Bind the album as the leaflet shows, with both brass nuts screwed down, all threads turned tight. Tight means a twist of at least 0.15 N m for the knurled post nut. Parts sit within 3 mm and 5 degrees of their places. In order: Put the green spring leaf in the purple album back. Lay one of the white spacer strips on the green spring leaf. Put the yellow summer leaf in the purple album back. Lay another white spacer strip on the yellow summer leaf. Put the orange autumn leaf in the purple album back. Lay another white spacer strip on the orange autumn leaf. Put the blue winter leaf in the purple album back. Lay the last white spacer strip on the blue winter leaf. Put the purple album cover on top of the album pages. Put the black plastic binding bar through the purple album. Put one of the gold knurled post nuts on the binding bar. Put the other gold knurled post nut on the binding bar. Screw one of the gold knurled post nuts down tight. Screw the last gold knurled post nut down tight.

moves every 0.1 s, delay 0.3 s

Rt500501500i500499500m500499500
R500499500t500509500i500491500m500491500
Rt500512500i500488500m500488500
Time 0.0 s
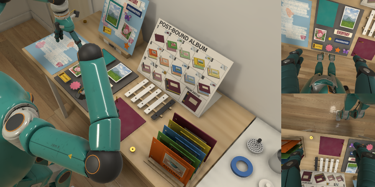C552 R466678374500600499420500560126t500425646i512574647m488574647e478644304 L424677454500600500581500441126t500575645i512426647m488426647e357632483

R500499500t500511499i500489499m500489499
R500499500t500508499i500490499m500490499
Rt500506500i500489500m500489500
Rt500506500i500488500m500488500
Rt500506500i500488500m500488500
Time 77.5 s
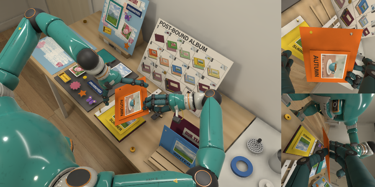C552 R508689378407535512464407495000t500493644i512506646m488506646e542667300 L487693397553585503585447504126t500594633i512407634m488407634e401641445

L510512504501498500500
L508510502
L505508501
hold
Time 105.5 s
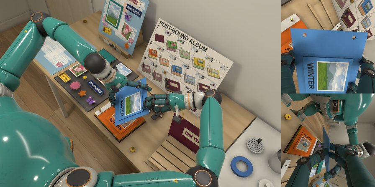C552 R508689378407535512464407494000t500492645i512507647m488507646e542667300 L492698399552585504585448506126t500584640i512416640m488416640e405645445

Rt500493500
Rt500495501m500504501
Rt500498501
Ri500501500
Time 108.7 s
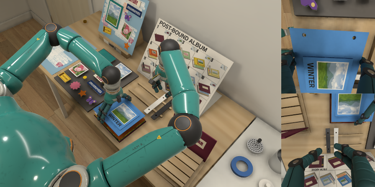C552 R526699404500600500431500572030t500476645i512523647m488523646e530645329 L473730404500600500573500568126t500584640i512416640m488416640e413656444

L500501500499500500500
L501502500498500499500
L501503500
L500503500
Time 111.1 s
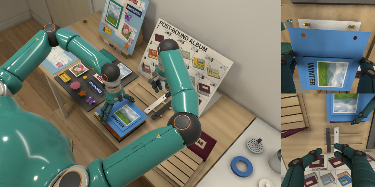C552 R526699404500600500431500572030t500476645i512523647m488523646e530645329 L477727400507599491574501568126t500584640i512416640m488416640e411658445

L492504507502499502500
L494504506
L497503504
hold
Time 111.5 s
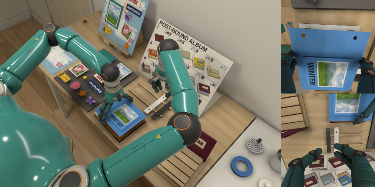C552 R526699404500600500431500572030t500476645i512523647m488523646e530645329 L474729402504600494573501568126t500584640i512416640m488416640e410658446

hold
L500500500
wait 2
L500501500
L500502500500501500500
L499503500
L500504500
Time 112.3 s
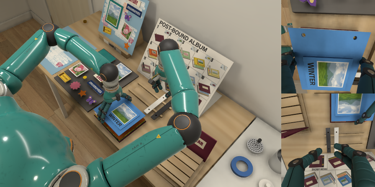C552 R526699404500600500431500572030t500476645i512523647m488523646e530645329 L473729404504600494573501568126t500584640i512416640m488416640e409658446

L500503500
L500502500
hold
hold
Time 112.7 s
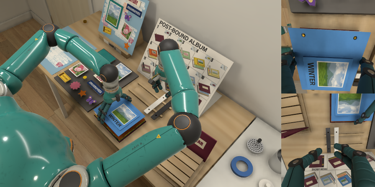C552 R526699404500600500431500572030t500476645i512523647m488523646e530645329 L473731404504600494574501568126t500584640i512416640m488416640e409659446

hold
L500501500
L500503500
L500507500t500476509i500522508m500522508
L500509500
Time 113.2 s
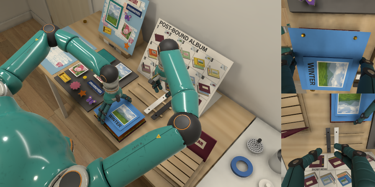C552 R526699404500600500431500572030t500476645i512523647m488523646e530645329 L473731404504600494574501568126t500584640i512416640m488416640e409659446

L500509500
L500507500
hold
hold
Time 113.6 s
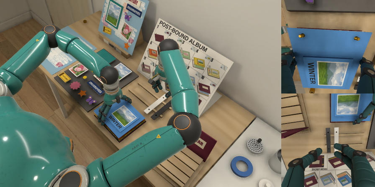C552 R526699404500600500431500572030t500476645i512523647m488523646e530645329 L473734404504600494574501568126t500585639i512416640m488417640e409661446

L499503500
L499501500
L500499500
L500497500
L500496500
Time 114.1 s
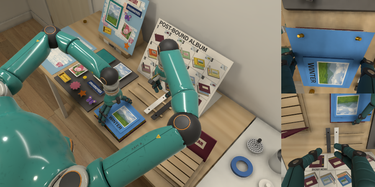C552 R526699404500600500431500572030t500476645i512523647m488523646e530645329 L473735403504600494574501568126t500585639i512417640m488417641e410661446

L500496501
hold
L500499500
hold
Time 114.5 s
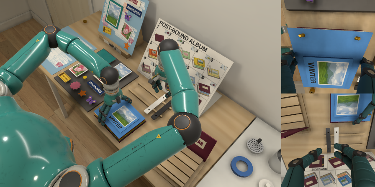C552 R526699404500600500431500572030t500476645i512523647m488523646e530645329 L473733403504600494574501568126t500585639i512417640m488417641e409661446

hold
hold
L500499500
L500499500499500499500t500474509m500520507
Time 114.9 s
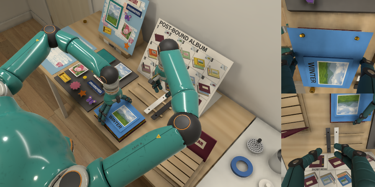C552 R526699404500600500431500572030t500476645i512523647m488523646e530645329 L473733403504600494574501568126t500585639i512417640m488417641e409660446

L500499500498499499500
L499499500498500499500
L499499500499500499500
L500501500499500499500
L500503500499500499500
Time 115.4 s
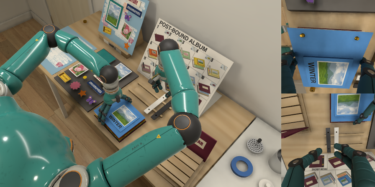C552 R526699404500600500431500572030t500476645i512523647m488523646e530645329 L473733403505600492573501568126t500584639i512417640m488417641e408661447

L500505500
L500506500
L500506500
L500505500
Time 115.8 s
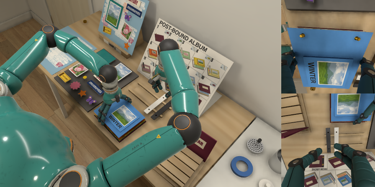C552 R526699404500600500431500572030t500476645i512523647m488523646e530645329 L473733403507599491573501568126t500584639i512417640m488417641e407662448

hold
hold
hold
Lt500487506i500510505m500510505
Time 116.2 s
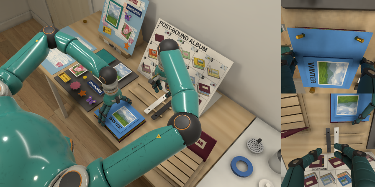C552 R526699404500600500431500572030t500476645i512523647m488523646e530645329 L473736403507599491573501568126t500584639i512417640m488417641e407663448

Lt500499500i500500501m500500501
Lt500501499i500499499m500499499
Lt500503498i500498498m500498498
hold
hold
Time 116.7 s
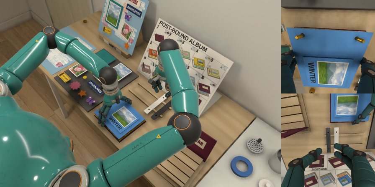C552 R526699404500600500431500572030t500476645i512523647m488523646e530645329 L473736403507599491573501568126t500586638i512414639m488415640e408663447

L500498500t500502499
L500495500i500499500m500498499e499494500
R499502501 L500489501e498490500
R498507504 L499482501i500499500m500498499
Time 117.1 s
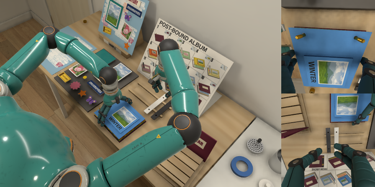C552 R526699404500600500431500572030t500476645i512523647m488523646e530645329 L473735403507599491573501568126t500588637i512413638m488414638e407663448

R497515510 L497475503i500499499
R494523516e495508515 L493468507
R493530520 L488464514t500504497i500495497m500495497
R492534521 L484463520i500495497
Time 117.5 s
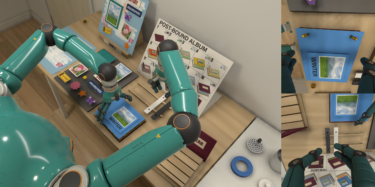C552 R525702406500600500431500572030t500476645i512523647m488523646e530646332 L472728404507599491573501568126t500590636i512412638m488412638e406658448

R493535518 L481466526501502499500m500496497
R495533513 L478470533503504498500
R497528508 L477476538504505498500t500501499
R499523504 L477482543505506497500
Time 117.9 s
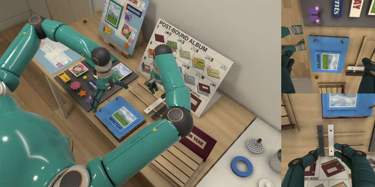C552 R522717414500600499431501572030t500476645i512523647m488523646e527654340 L466712412508599491574500567126t500593634i512408635m488408635e394650450

R500517501e501506500 L477486546506507496500e458493503
R500511500e500502501 L477488547506508496500
R500506499 L478488544506508496500
L481490539506507496500
